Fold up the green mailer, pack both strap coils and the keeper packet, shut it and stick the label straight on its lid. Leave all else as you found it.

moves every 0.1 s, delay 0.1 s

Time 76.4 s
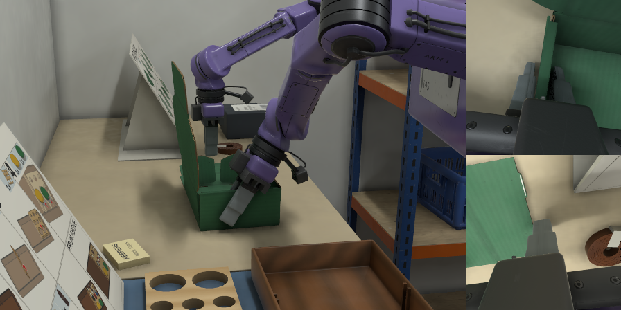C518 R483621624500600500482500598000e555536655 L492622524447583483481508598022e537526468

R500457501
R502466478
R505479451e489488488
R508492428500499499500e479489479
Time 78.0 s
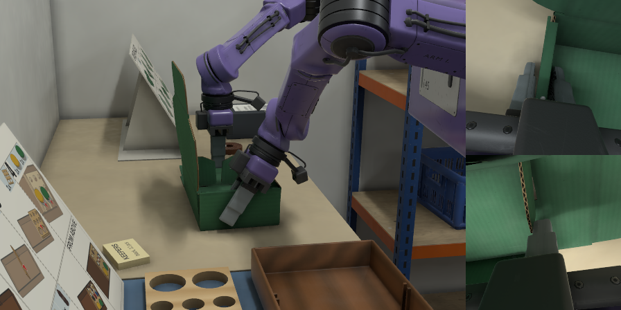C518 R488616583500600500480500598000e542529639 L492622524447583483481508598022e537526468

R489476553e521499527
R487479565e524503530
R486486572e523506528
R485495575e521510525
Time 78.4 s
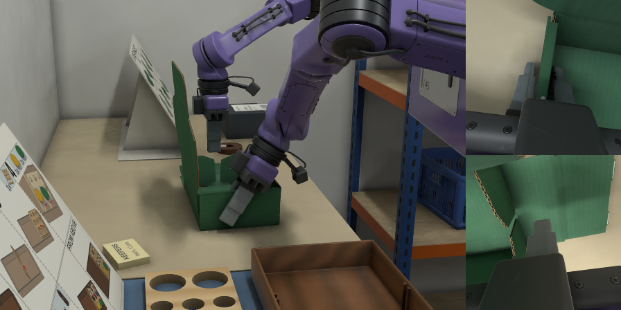C518 R485609597500600500480500598000e548528646 L492622524447583483481508598022e537526468

R486503575
R489521559
R493540540
R496549520
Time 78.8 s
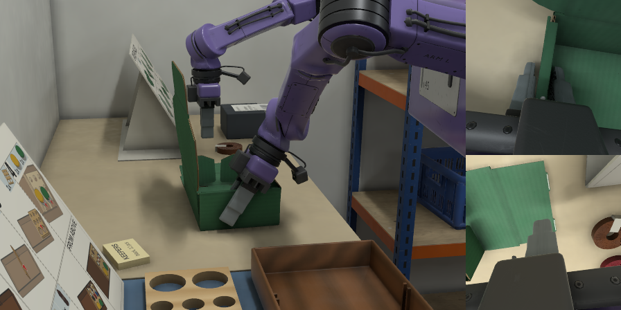C518 R481609619500600499480501598000e554531653 L492622524447583483481508598022e537526468

R498546508
R499532502
hold
hold
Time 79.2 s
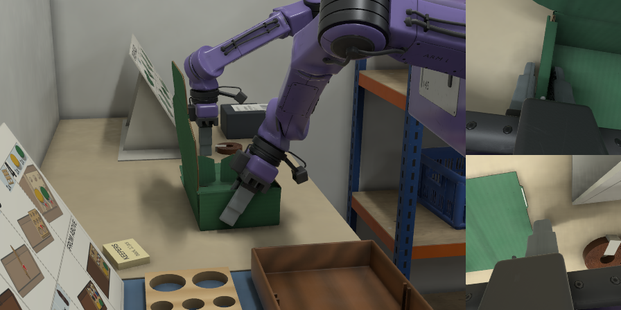C518 R480623624500600500480500598000e552536652 L492622524447583483481508598022e537526468

hold
hold
R501500499 L500502500504500504494
L500504501507500507478
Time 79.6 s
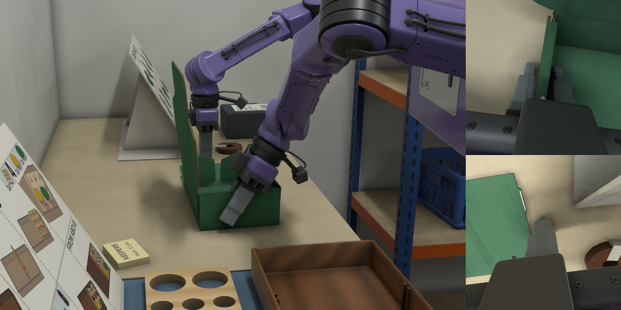C518 R480625624500600500480500598000e552537652 L492622524447583483481508598022e537526468

R501501500 L500505501507500507500
R500503500e501503501
R500507498e499506500
R500509496 Le499505500
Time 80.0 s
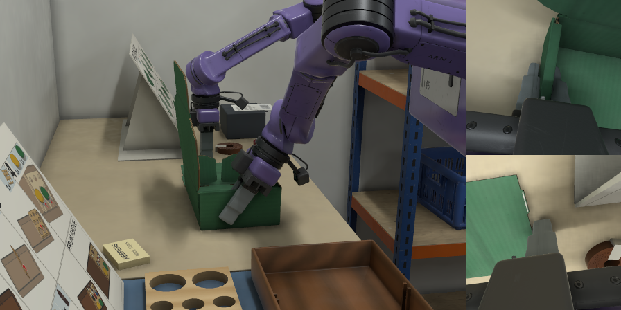C518 R480625624500600500480500598000e552537652 L492622524443582489481500598013e537526466

R502508493
R502505490
R502502490
R501501492
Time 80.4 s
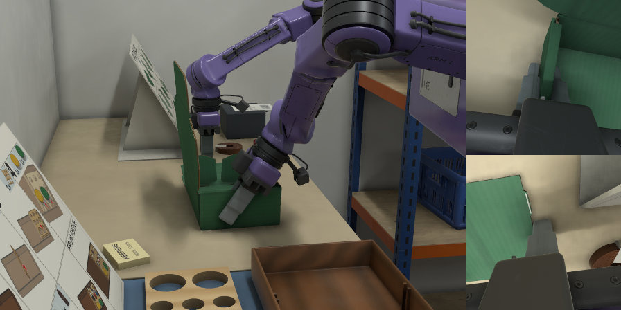C518 R481627623500600501481499598000e552538652 L492622524443581489481500598013e537526465

R500497494
R501492494
R501485492 L500506499500500502500
R501479491
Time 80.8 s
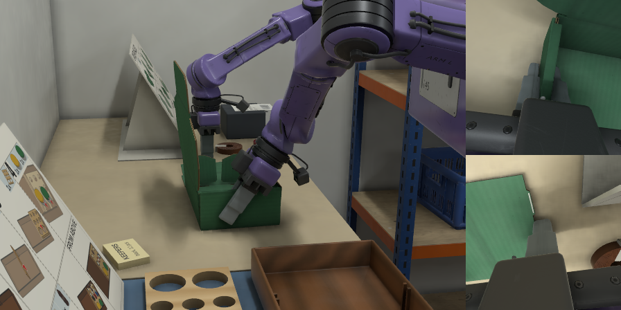C518 R481626622500600501481499598000e552538652 L492622524443581488481501598013e537526465

R501475488
R502474486
R503475483
R504477480
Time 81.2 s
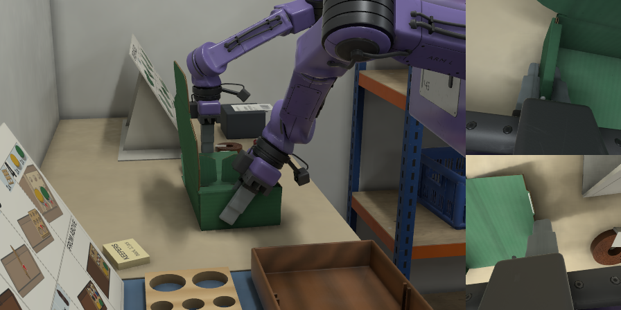C518 R481618620499600501481499598000e552535652 L492622524443581488481500598013e537526465

R504480477
R504483476
R503490481
R501496489
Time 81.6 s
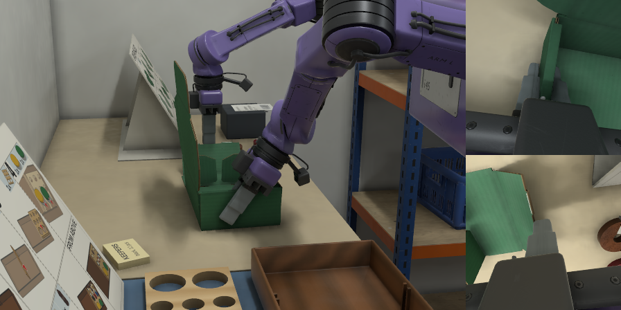C518 R482611614499600501481499598000e553531652 L492622524443581489481500598013e537526465

R498502505e501506503
R496507518
R494517528 L500506500
R494526530
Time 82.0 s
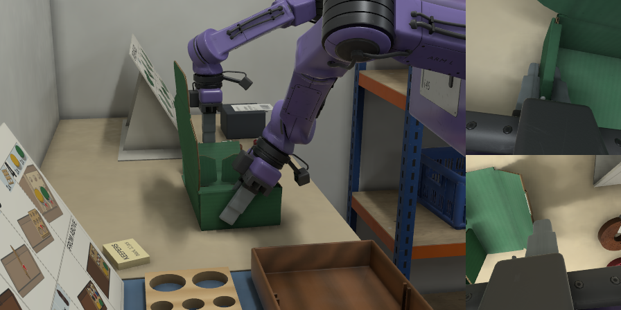C518 R482611616500600500480500598000e553531652 L492622524443581489481500598013e537526465

R495536525
R496539517
R498530509
R499518504
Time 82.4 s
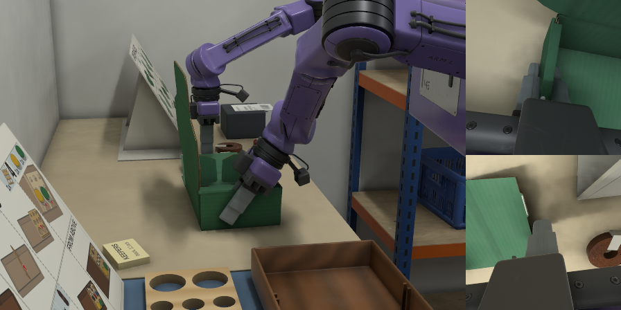C518 R481622623500600500480500598000e553535653 L492622524443581489481500598013e537526465

hold
hold
R499501500
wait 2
R502499497500501500500
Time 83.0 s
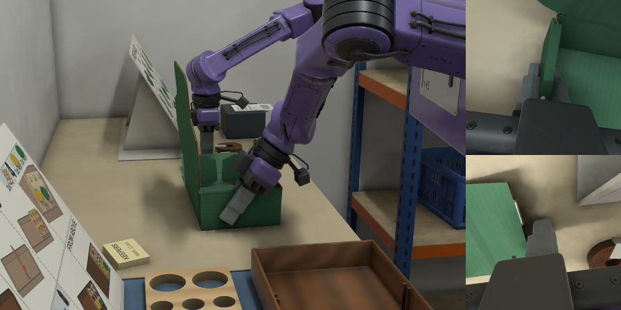C518 R481625624500600500480500598000e552537652 L492622524443581489481500598013e537526465

R505497494
R505497491
R504494490
R503479486498500499500e503494502
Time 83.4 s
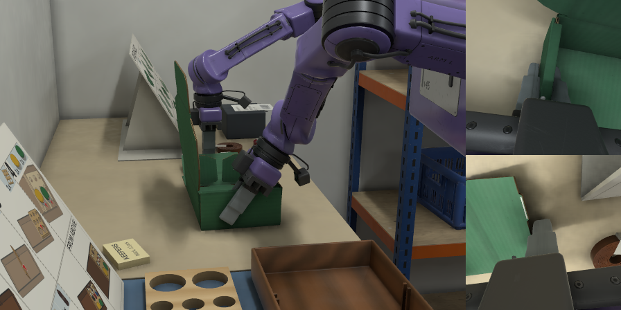C518 R482624622500600500481500598000e553536653 L492622524443581489481500598013e537526465

R503462482496500499510e506490504
R504456475493500498508
R505462470489500498515
R505471468486500497500
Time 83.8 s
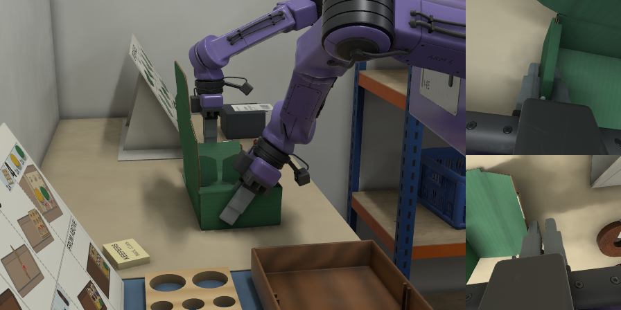C518 R483614616501600496481504598005e554534654 L492622524443581489481500598013e537526465

R505480468483500497538
R505487468482500496500
R505493469481500496522
R505499468482500496500
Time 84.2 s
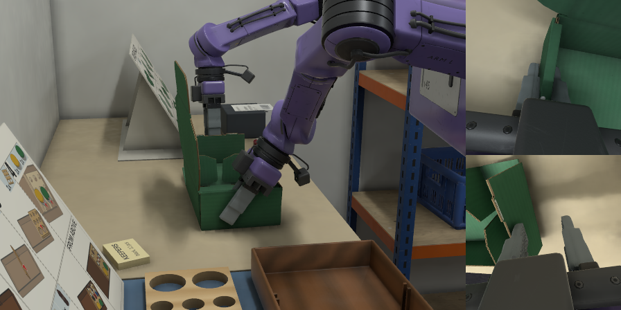C518 R485607607504598479482521596058e555532654 L492622524443581489481500598013e537526465

R505502466483500497518
R506505463485500497500
R506507461487500498507e493511496
R507509461e493508495
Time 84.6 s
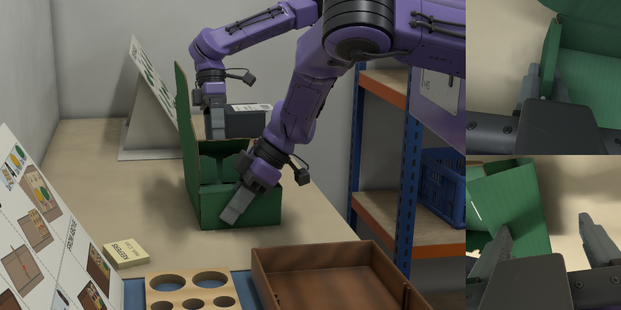C518 R487607596507592462483538591092e555534654 L492622524443581489481500598013e537526465

R506509464e491507493
R506506466
R505503469500500500489
R505501472502500500500
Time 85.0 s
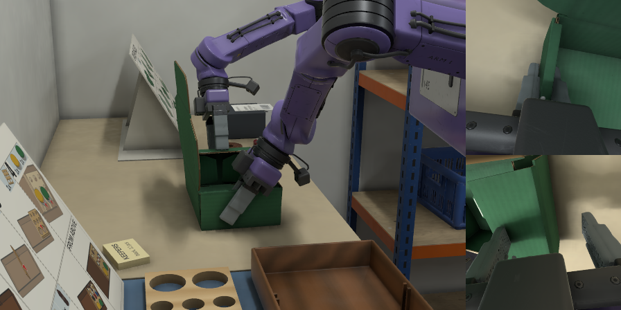C518 R489609585508590457483543588092e552536652 L492622524443581489481500598013e537526465

R504502477504500500474
R503506483506500501500
R501510490508500502493
R499513495510500504500
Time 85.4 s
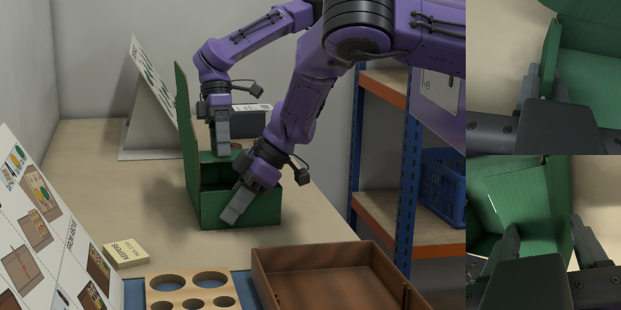C518 R490610578507592461483540590057e549535649 L492622524443581489481500598013e537526465

R497515499511501506497
R494516501510503512500
R490516502509505519494e503495502
R485516502508507528500e507496507
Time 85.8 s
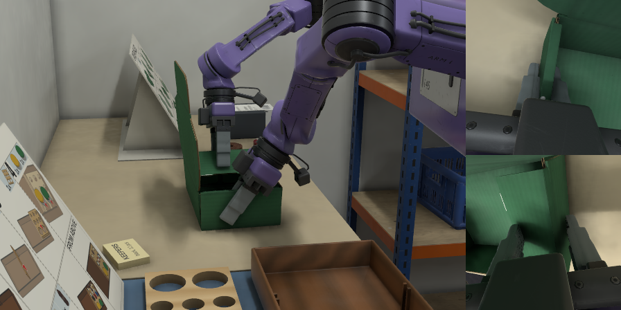C518 R489614578499596471482528594049e547533646 L492622524443581489481500598013e537526465

R482516502507507534494e507497507
R480514501507506537500e504500504
R482512499507504537495e501505502
R485509498507502531500e498510500
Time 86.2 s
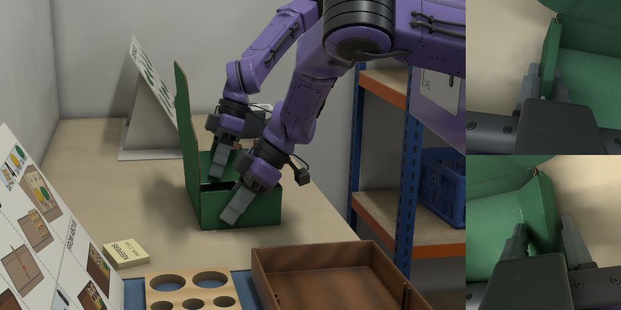C518 R484619578465592481482513597038e549532648 L492622524443581489481500598013e537526465

R489505498506501523496
R492503501506500514500
R494502504505500507494
R496503506
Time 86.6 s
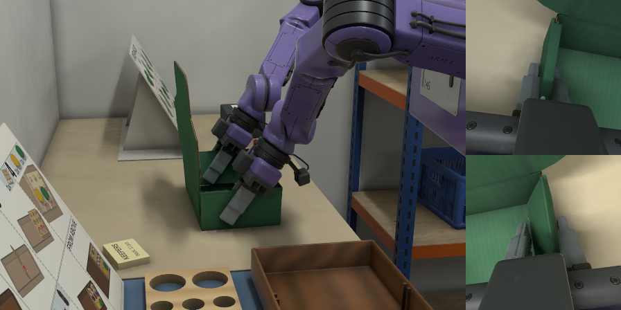C518 R482620578444582487481502598033e549534648 L492622524443581489481500598013e537526465

R496504507501500502490
R496507508
R497510505500500502490
R497513505
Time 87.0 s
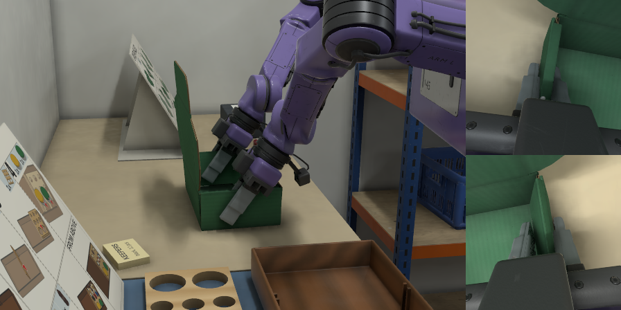C518 R481620579443581489481501598024e549534648 L492622524443581489481500598013e537526465

R497513503
R497508503
R497503503
R497501503500500500508
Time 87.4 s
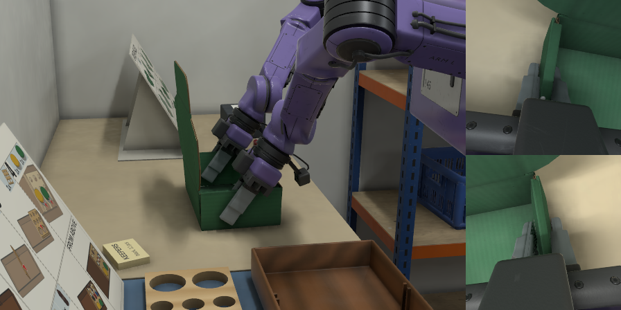C518 R481621580443581489482500598021e549534648 L492622524443581489481500598013e537526465

R497501502500499501490
hold
R498501501501499501491
R498501501501500501492
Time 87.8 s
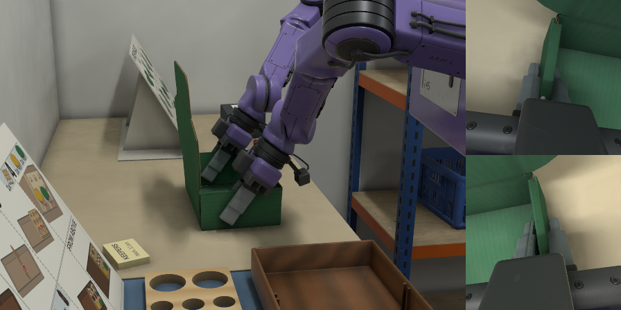C518 R481621580443581489481501598016e549534649 L492622524443581489481500598013e537526465

R498501500501500501492
R498501500500500501492
R498501500500500501493
hold
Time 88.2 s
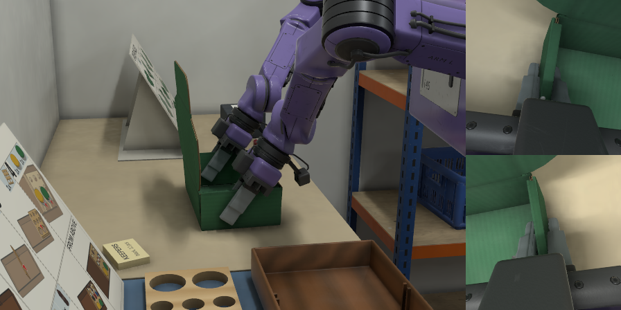C518 R481621580443581489482500598014e549534649 L492622524443581489481500598013e537526465

hold
hold
hold
hold
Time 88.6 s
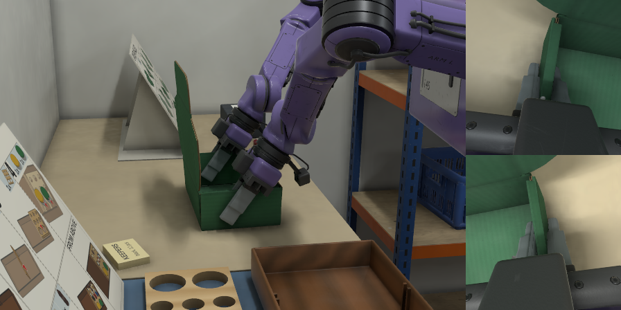C518 R481621581443581489482500598014e549534649 L492622524443581489481500598013e537526465

hold
hold
hold
hold
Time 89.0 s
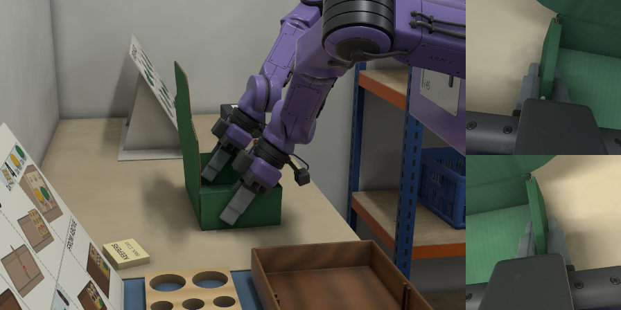C518 R481621581443581489481500598014e549534649 L492622524443581489481500598013e537526465

hold
hold
hold
hold
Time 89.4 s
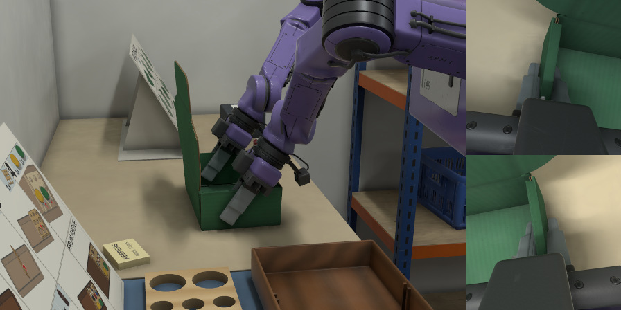C518 R481621581443581489481500598013e549534649 L492622524443581488481500598013e537526465

hold
hold
hold
hold
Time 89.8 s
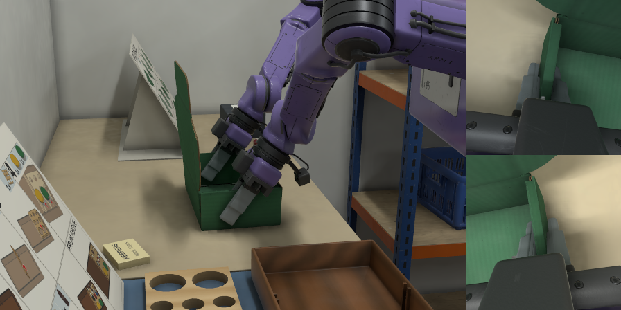C518 R481621581443581489481500598013e549534649 L493622524443581488481500598013e537526465

hold
R498505499500500500504
R498510499
R499513499
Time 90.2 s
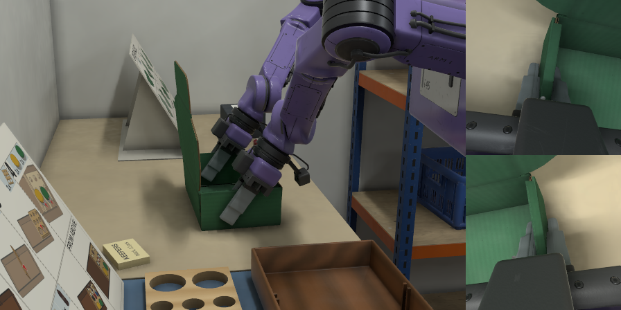C518 R481621581443581489481500598013e549534649 L493622524443581488481500598013e537526465

R499516499
R499517499
R499516499500500500510
R499516499500500500504
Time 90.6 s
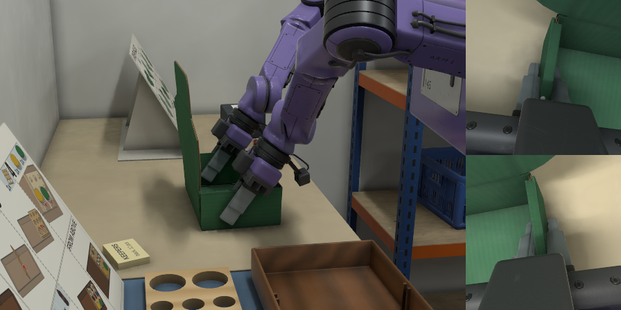C518 R481621580443581489481500598023e549534649 L493622524443581489481500598013e537526465

hold
R497512501501501502500
R497512501
R497514501
R497516501
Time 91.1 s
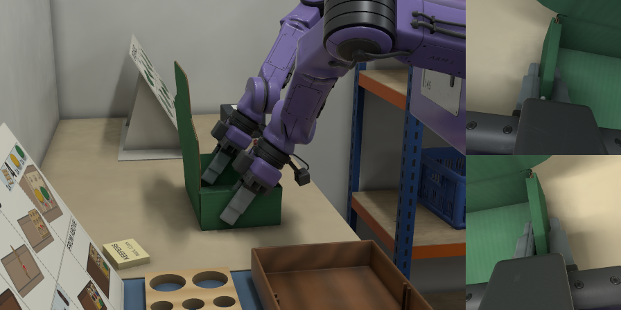C518 R481622580444582488480501598018e549534648 L493622524443581489481500598013e537526465

hold
R497515501502502503504
R497505504506502504500
R496497506509502505500
R497502500499500500500 L497502500500500500500
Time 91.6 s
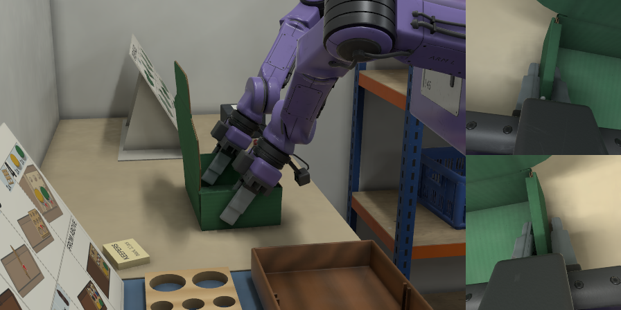C518 R481622580444583490480499598022e548534648 L493622524443581489481500598013e537526465

hold
hold
hold
hold
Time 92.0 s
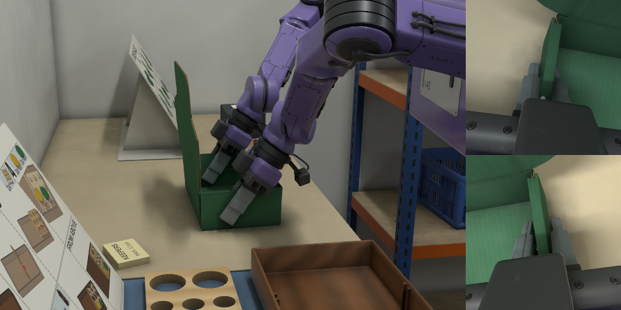C518 R481622580445583488480501598022e549533648 L493622524443581489481500598013e537526465

R495507504505501503500 L498505500500500500504
R494510507509502506500 L498508500
R493514508509502506500
R494518506
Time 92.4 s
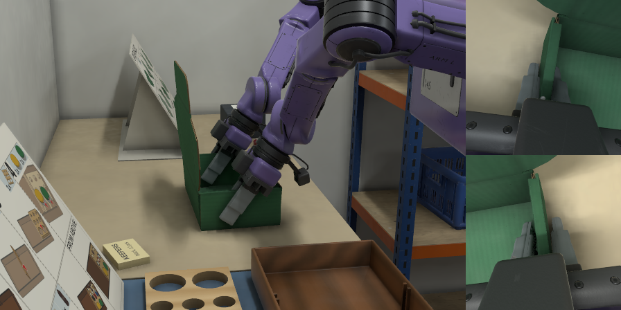C518 R481622580443582492480496598024e548533647 L492622524443581489481500598013e537526465

R495522505
R495524506
R495524506
hold
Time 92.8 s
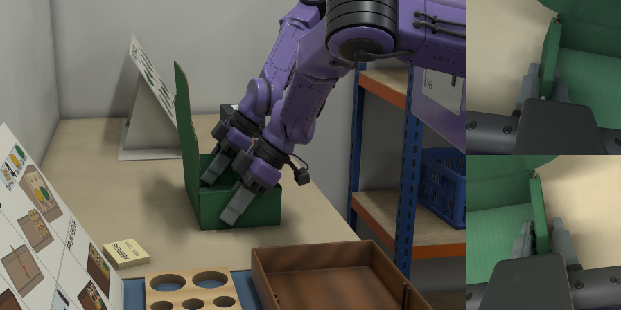C518 R481622580442581493480494598024e547533646 L492622524443581489481500598013e537526465

R496504501500500499500 L496503501500500499500
hold
hold
hold
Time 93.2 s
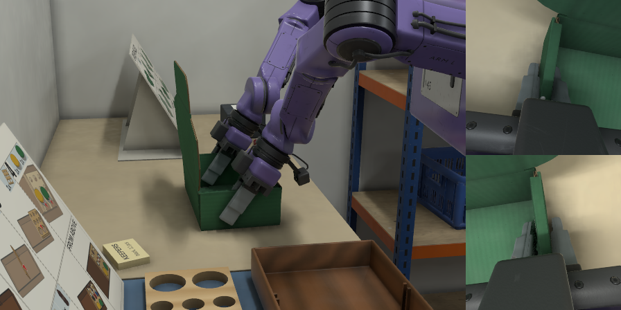C518 R481622580445583492479496598022e547533646 L492622524444582489481500598014e537526465

hold
hold
R496506504503501504500
R495507506504502506494
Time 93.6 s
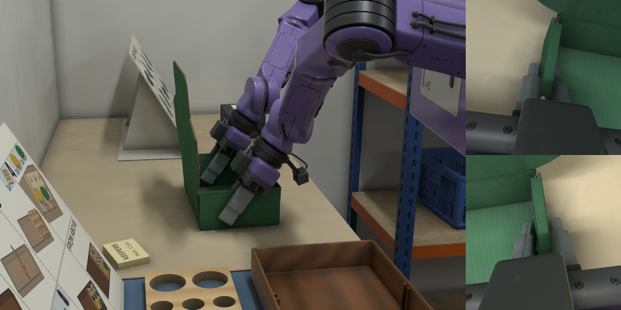C518 R481622580444582492479495598022e547532646 L492622524444582489481500598013e537526465

R495507506504502506500
hold
R496508505503501504494
hold
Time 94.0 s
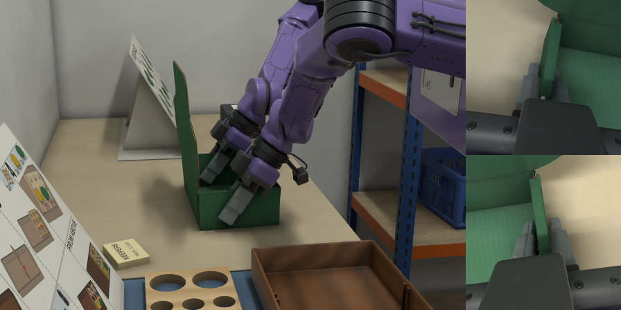C518 R480621581442581494480492598019e547533646 L492622524444582489481500598013e537526465

R496511504
R496514504
R496516504502501504494
R496518504
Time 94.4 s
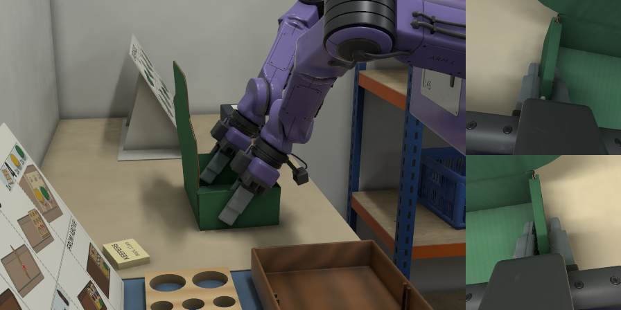C518 R480621581441581495480492598018e547533646 L492622524444582489481500598013e537526465

R497518503502501503504
hold
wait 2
R497511503502500503490
R497504503
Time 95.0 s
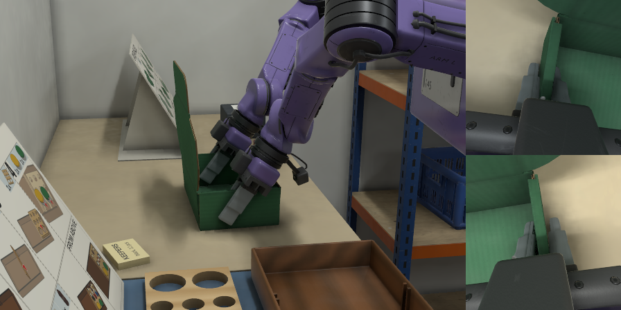C518 R480621581441581495481492598017e547533646 L492622524444582489481500598013e537526465

R497502500500500500492 L497502500500500500500
R497502500500500500492
R497502500501499500492 L497502500
R497502500
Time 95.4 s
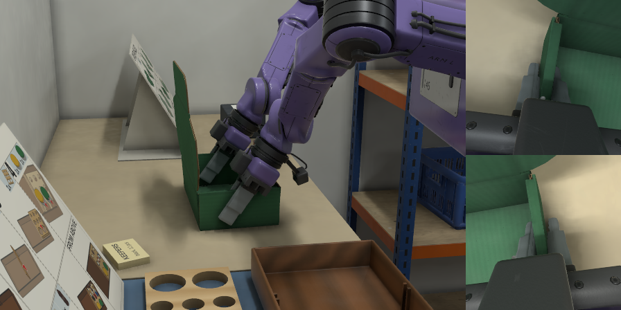C518 R480622581442581494481494598014e547533646 L492622524444582489481500598013e537526465

hold
L498502500500500500490
R499501502505499503500
R500500502506499504500 L499502500
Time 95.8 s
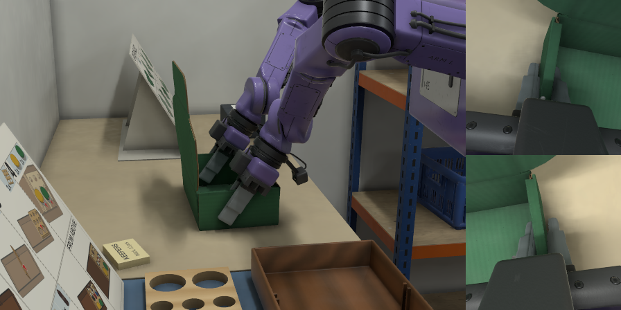C518 R480622581443582493481495598014e547532646 L492622524444582489480500598013e537526465

R500500502507499504500
R500501502
R499504502 L499502500
R499506501
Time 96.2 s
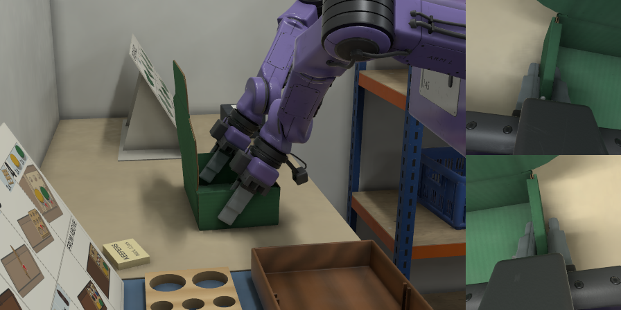C518 R480621581442581495480492598015e547532646 L492622524444582489481500598013e537526465

R499508501
R499508501
R499509501
hold
hold
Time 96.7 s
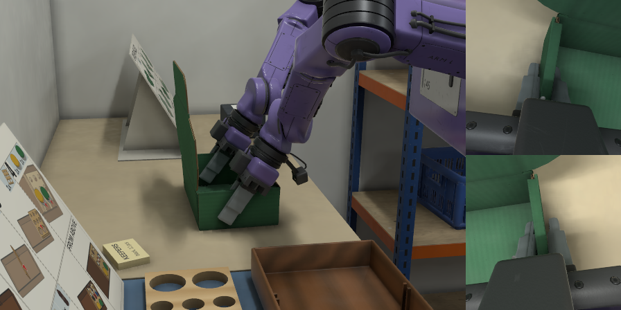C518 R480622582442581495480492598015e547532646 L492622524444582489481500598013e537526465

R499511501503500503506
R499513501
R499514501503500503506
R499516501502500503506
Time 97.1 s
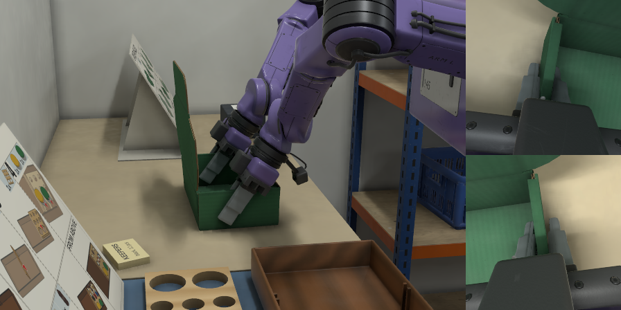C518 R480622582442581496480490597016e547532645 L492622524444582489481500598013e537526465

hold
R499516501502501502510
R499516501502501502503
R499514501502501503497
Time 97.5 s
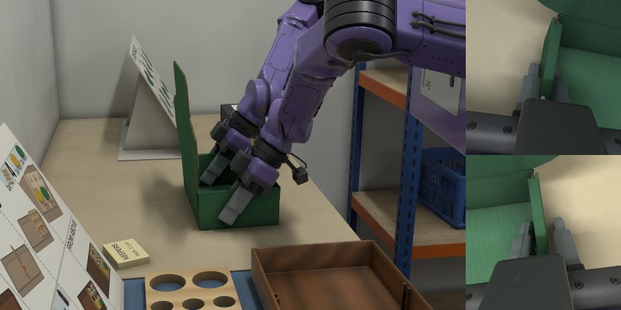C518 R480622582442581496479490597027e546532645 L492622524444582489481500598013e537526465

hold
hold
R498515501501501504496
R498516501
hold
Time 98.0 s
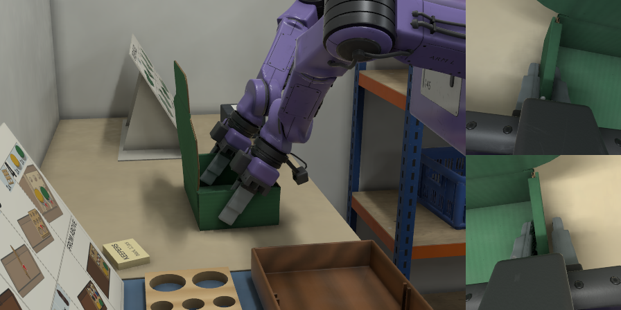C518 R480622582442582497479489597019e546532645 L492622524444582489481500598013e537526465

R498502500500500500500 L498502500500500500500
hold
hold
hold
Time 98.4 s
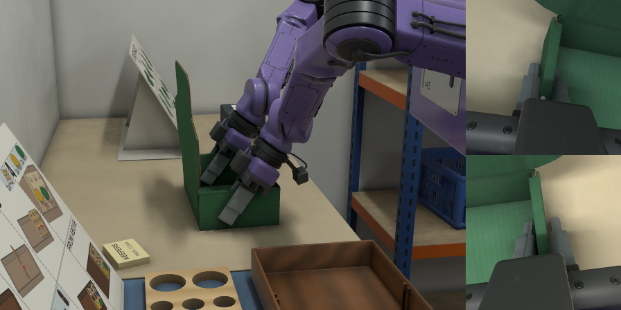C518 R481622581444583496478490597019e546531644 L492622524444582489481500598013e537526465

hold
R497503501500501501518 L498502500500500500525
hold
R497503501
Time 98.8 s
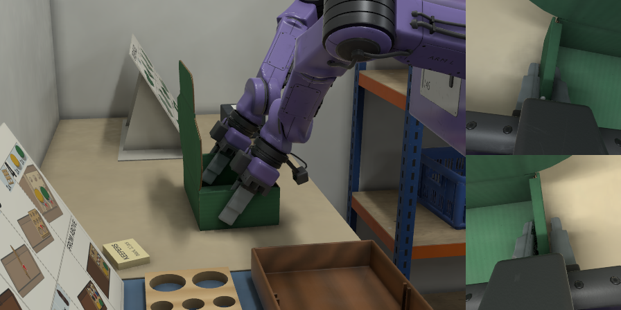C518 R480622581443582496478489597033e546531645 L492622524444582489481500598021e537526465

hold
hold
R498500500497501500500 L498499500
R499496499491502499500 L498495500
